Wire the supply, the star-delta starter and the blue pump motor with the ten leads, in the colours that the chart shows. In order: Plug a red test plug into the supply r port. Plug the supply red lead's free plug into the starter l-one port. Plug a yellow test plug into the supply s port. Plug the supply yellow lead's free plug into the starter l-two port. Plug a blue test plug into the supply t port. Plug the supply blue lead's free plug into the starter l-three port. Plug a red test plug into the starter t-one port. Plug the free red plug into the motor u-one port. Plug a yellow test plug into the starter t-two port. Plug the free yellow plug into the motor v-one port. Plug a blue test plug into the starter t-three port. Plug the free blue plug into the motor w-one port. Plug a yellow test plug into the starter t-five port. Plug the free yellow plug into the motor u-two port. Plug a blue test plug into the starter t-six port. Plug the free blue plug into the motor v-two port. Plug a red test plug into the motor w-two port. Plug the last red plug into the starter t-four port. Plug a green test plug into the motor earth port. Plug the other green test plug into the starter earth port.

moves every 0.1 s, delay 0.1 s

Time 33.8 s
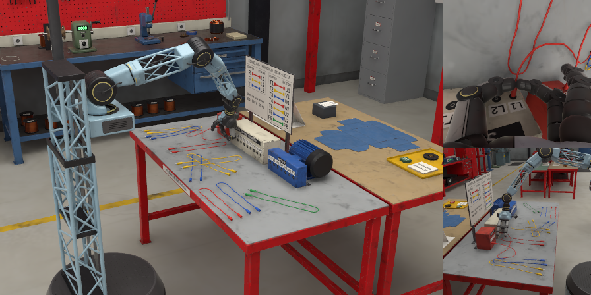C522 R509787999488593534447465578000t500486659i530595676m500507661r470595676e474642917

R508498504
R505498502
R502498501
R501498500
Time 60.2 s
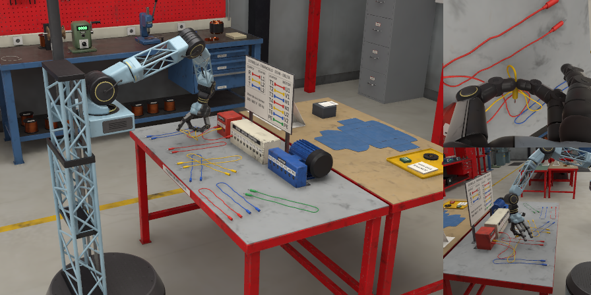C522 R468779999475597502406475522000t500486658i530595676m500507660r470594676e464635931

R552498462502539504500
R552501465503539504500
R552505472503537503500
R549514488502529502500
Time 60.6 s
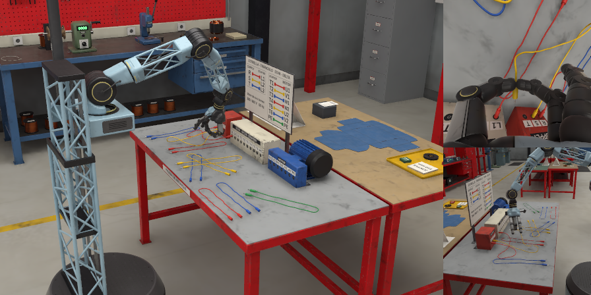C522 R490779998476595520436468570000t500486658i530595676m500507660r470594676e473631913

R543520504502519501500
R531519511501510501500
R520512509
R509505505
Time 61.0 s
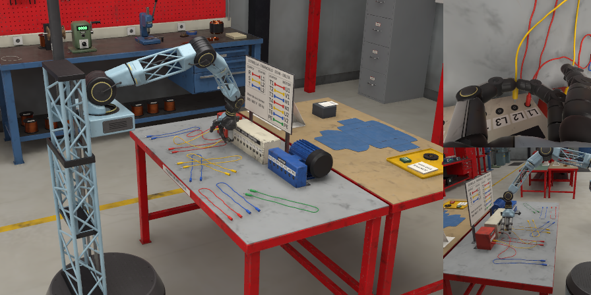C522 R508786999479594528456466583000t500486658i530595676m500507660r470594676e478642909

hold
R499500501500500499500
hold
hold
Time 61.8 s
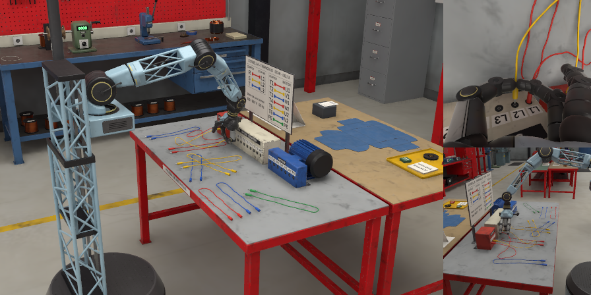C522 R509787999480594528456466583000t500486658i530595676m500507660r470594676e478644910

R504501503
R504501503
R505502503
R505501503
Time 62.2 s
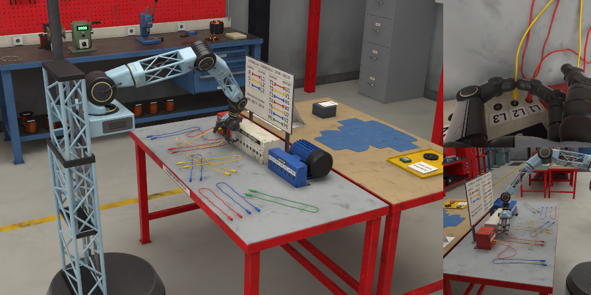C522 R511788999480594528456466583000t500486658i530595676m500507660r470594676e478646911

R503499501502499497500
R503497500504497494500
R503495500505496492500
R503494500505496492500
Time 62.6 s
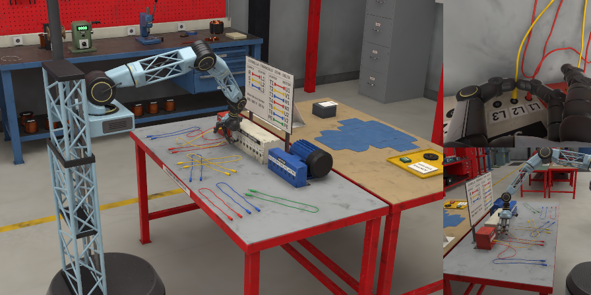C522 R512788999484594531452466580000t500486658i530595676m500507660r470594676e478645911

R503495501504497494500
R503497501
hold
R503498501
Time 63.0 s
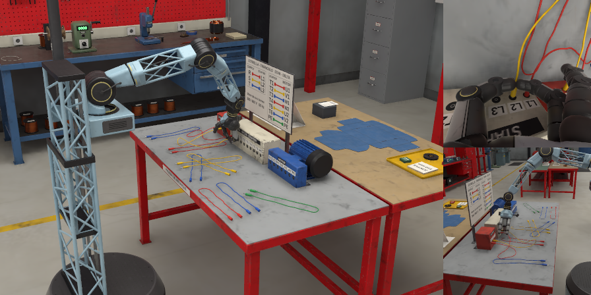C522 R513787999489593534447466577000t500486658i530595676m500507660r470594676e478642908

hold
R502498500500500499500
hold
hold
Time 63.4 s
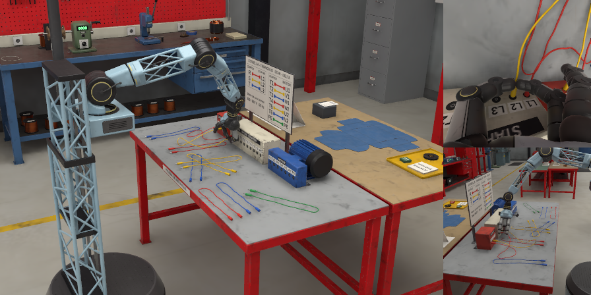C522 R513786999489593534447466577000t500485659i530595676m500507660r470594676e478642909

R503499501
R505499502
R507498502
R508498503
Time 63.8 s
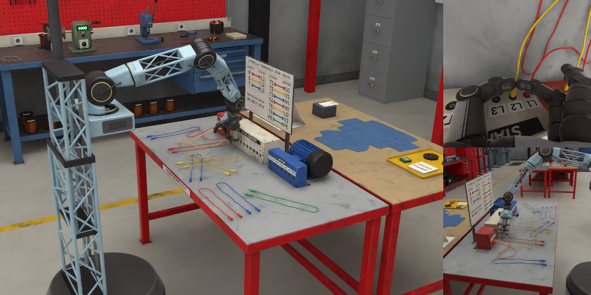C522 R513787999489594534447466577000t500486659i530595676m500507660r470594676e478643909

R509498504
R509498504
R506498502
R504498501
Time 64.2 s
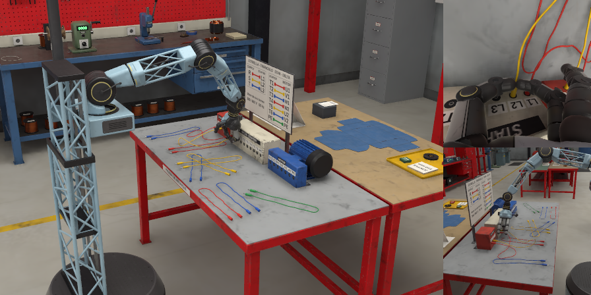C522 R514787999489594534447466578000t500486658i530595676m500507660r470594676e478644909

R502498500
hold
hold
R500500500
hold
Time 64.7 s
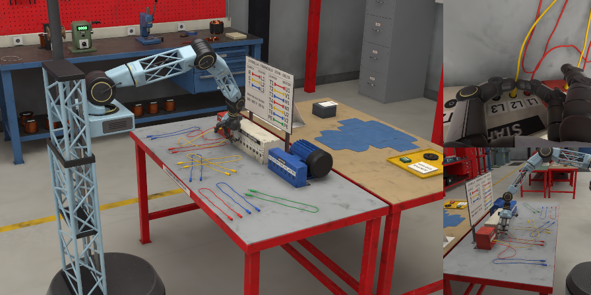C522 R514787999489594534447466577000t500486659i530595676m500507660r470594676e478643909

R500499500500500500500
hold
R500500500
hold
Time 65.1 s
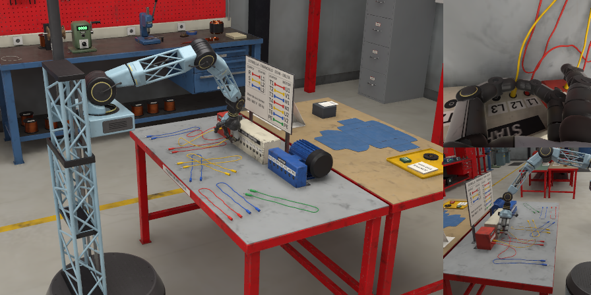C522 R514787999489593534447466578000t500486659i530595676m500507660r470594676e478643909

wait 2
Rt500510494m500487492
Rt500507495i500503499m500490493r500504499
Rt500501498i500515492m500500497r500513494
Rt500494499i500521488m500510500r500522488
Rt500492500i500521486m500513501r500521486
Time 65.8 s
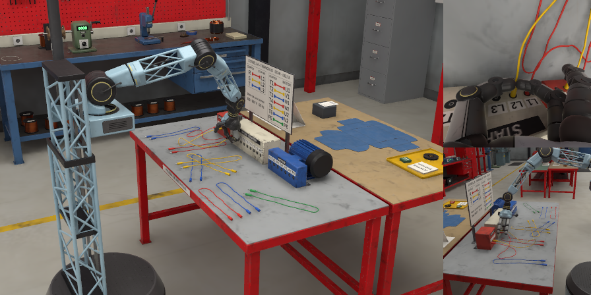C522 R514787999489593534447466578000t500485658i530599674m500507659r470599674e478643909

Rt500491500i500517487m500513502r500518487
Rm500507501
Rt500498500m500502500r500509492
Rr500505496
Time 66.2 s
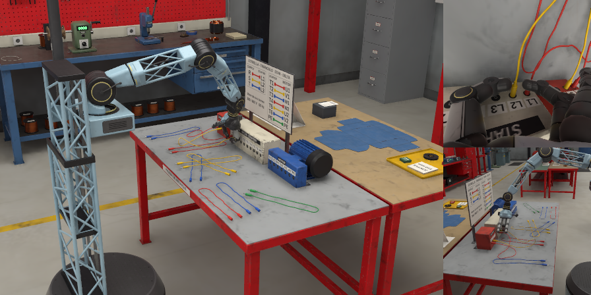C522 R514787999489593534447466577020t500477658i530622659m500520660r470621661e478643909

R500494497
R501486494
R493480495499507500500
R478479498498518500500
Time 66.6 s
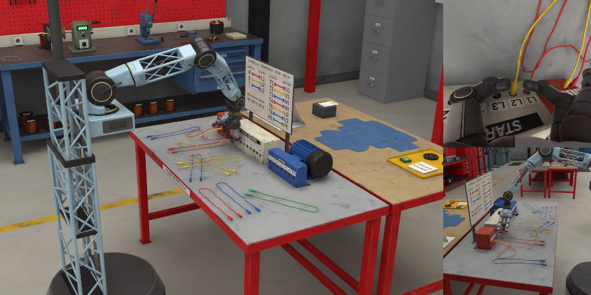C522 R514784999489593534447466577020t500477658i530624657m500521660r470625657e478641908

R468484504498524499500
R466492508497525499500
R469498509497525500500
R469499510497526501500e459476546
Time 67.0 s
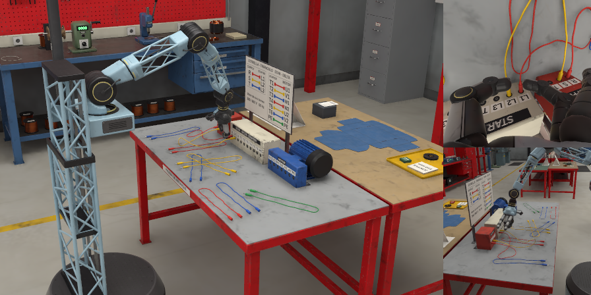C522 R503778999500594533473468591020t500477658i530624657m500521660r470625656e467623918

R468499510497526501500e457480545
R468499510497525500500e455484545
R468499511496525501500e452487545
R467499511496526501500e449490544
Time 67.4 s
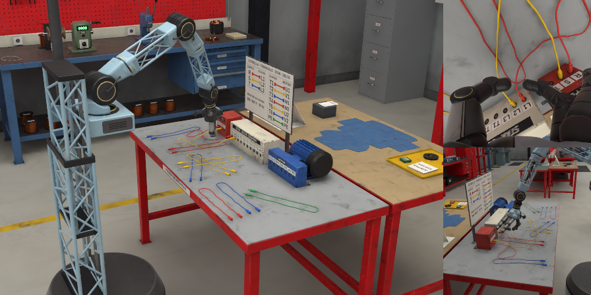C522 R490778999511596527511471595020t500477658i530624657m500521660r470625656e450614936

R467499511497526501500e448493542
R466499511497527501500e449495538
R466500512497527502500e448498536
R466500512497528502500e447501534
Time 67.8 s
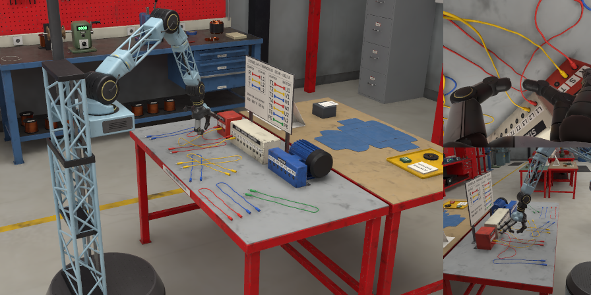C522 R476777999517597518548476584020t500477658i530624657m500521660r470625656e430611953

R463500513498530502500e445503532
R461499513498532503500e445506530
R458500514498534504500e445507527
R455500515499536504500e447509524
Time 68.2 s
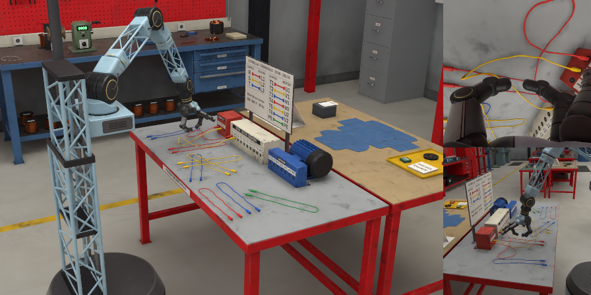C522 R461777999518598507581480555020t500477658i530624657m500521660r470625656e408612965

R453500515499538504500e449510520
R453499515500539504500e453510516
R454500515501539504500e457509513
R454500515501539503500e461509511
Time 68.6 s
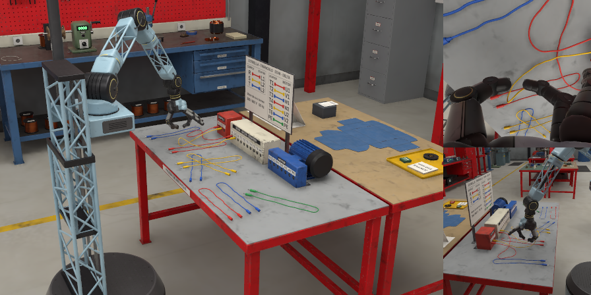C522 R442777999513599498599487502020t500477658i530624657m500521660r470625656e387615974

R454501514502538503500e463507508
R454501513503538503500
R456503513503538503500
R459506512503536503500
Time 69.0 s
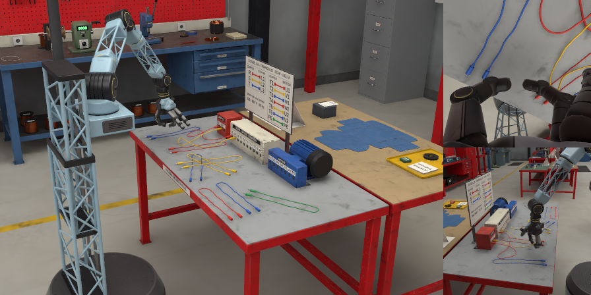C522 R422777999506600495584492446020t500477658i530624657m500521660r470625656e370618977

R466508510503530502500
R476506507503521501500
R486504504502512500500
hold
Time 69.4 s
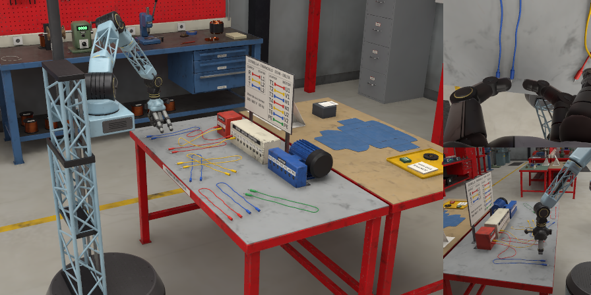C522 R407780999502600497552497415020t500477658i530624657m500521660r470625656e359621979

R499501500500501500500
hold
hold
R501506500499501501500
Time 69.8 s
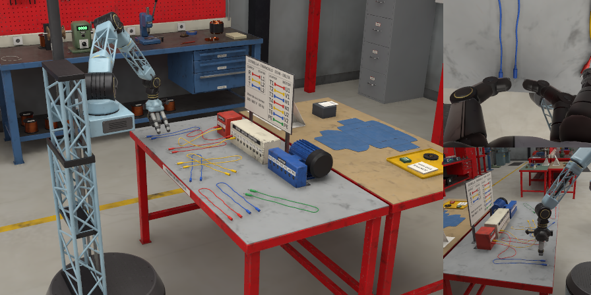C522 R405780999502600498548497412020t500477658i530624657m500521660r470625656e357622979

R502513501498503502500
R504524501497506504500
R505531502497508505500
R504531501498507504500
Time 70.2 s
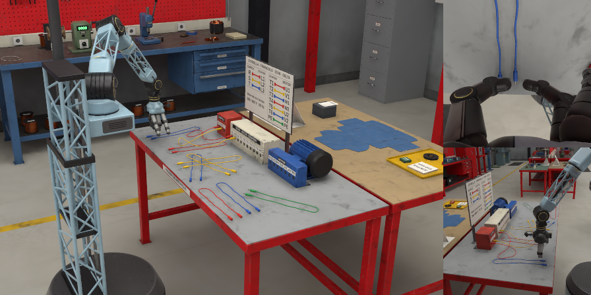C522 R406786999499600495544496410020t500477658i530624657m500521660r470625656e360628981

R502525501499504502500
R499517500
R500511499
hold
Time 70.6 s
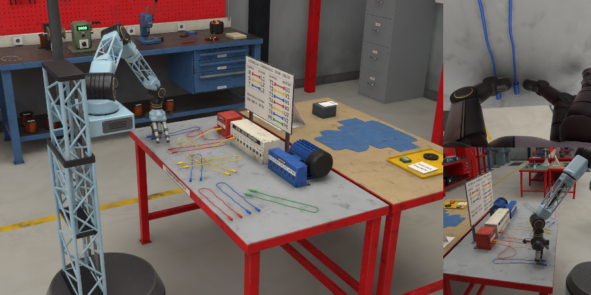C522 R407797999495600492538495408020t500477658i530624657m500521660r470625656e364638985

hold
hold
hold
Rt500503501m500496500
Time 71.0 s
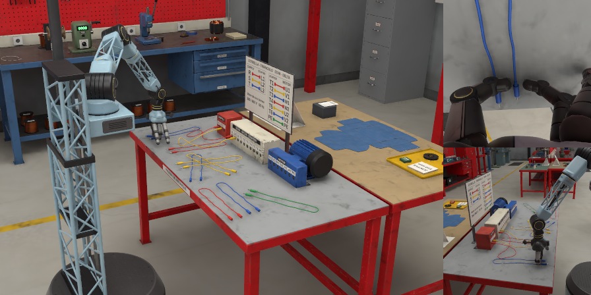C522 R407798999495600493538495408020t500477657i530624657m500521660r470625656e364638985

Rt500505501m500495500
Rm500495500
Rt500504500m500495500
Rt500503500m500495500
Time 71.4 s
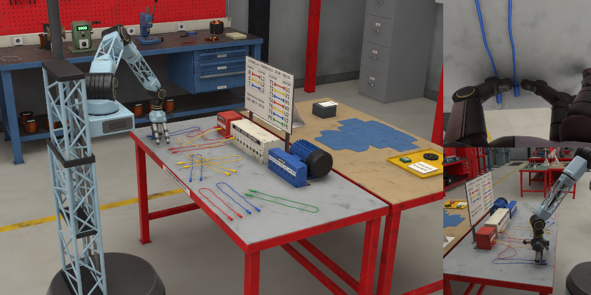C522 R407798999495600493538496408012t500481658i530624657m500516660r470625656e365638985

Rt500503500m500495500
Rt500503500m500495500
Rt500504500m500495500
Rt500504500m500495500
